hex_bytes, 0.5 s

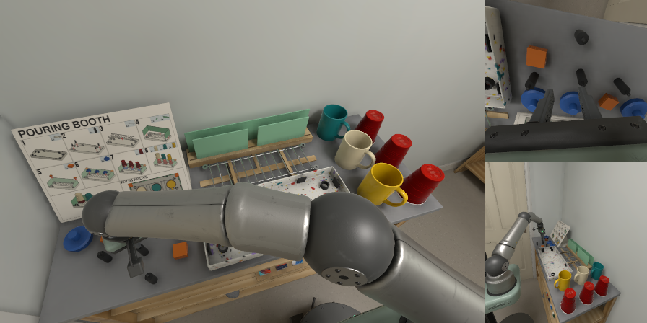R -249 578 211, -9 98 16, -87 0 -50, 38. Base. Camera 682, -1 78 62, 100 1 0

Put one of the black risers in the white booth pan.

7B19948827EE7DA7E5A6D800800800
